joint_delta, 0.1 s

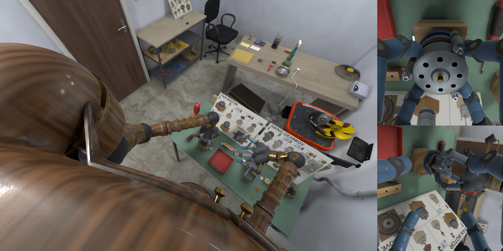R joints 15 -3 -5 103 53 -105 -44, 502 -88 296, -2 79 -62, 70 45 56, 116, tips 0 -68 179, 67 0 179, 0 68 179, -67 0 179. L joints 57 30 -101 91 29 -85 -12, 547 138 142, 0 0 -100, -57 82 0, 78, tips 0 51 177, 48 -1 178, 0 -46 178, -49 4 177. Torso joints 731. Base. Camera 92 34 1138, 41 25 -88, 51 -86 0

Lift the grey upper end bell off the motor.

R500500500500500500500501t500500500i500500500m500500500r500500500 L501500499501500500500482t500484496i471501488m500528489r522496492
